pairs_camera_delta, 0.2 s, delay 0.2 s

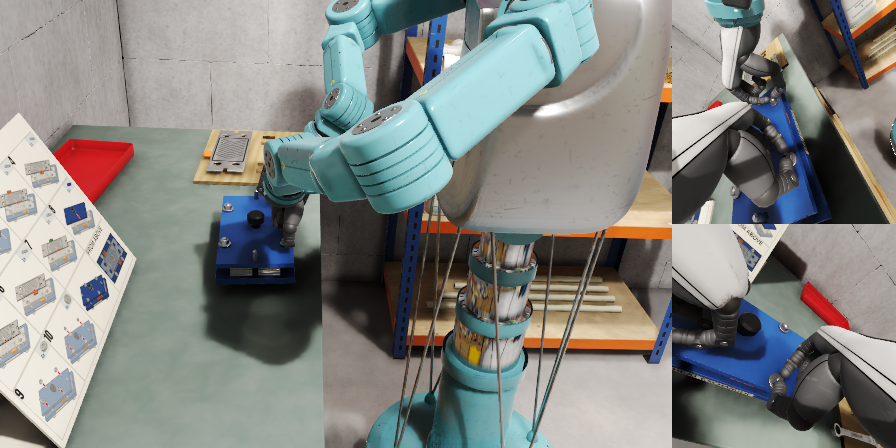R -95 -33 1232, -5 87 49, -98 -14 16, 1, tips 19 34 107, 18 57 109, 6 43 65. L -84 30 1122, -5 88 48, 27 47 -84, 1, tips 16 -35 107, 19 -58 109, 6 -43 65. Base. Camera 635, 5 -87 -49

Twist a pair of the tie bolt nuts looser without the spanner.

R: position x=-2 y=+1 z=-1 rotation rx=+2.0 ry=-36.0 rz=-20.1 grip=-1 thumb thumb_x=+1 thumb_y=+22 thumb_z=-14 index index_x=+5 index_y=-22 index_z=-17 middle middle_x=+0 middle_y=+1 middle_z=-2 | L: position x=+0 y=+2 z=-2 rotation rx=+2.3 ry=-36.1 rz=-19.8 grip=-1 thumb thumb_x=+5 thumb_y=-21 thumb_z=-15 index index_x=+4 index_y=+21 index_z=-15 middle middle_x=+0 middle_y=-1 middle_z=-2 | base forward=+0 left=+0 turn_left=+0.0
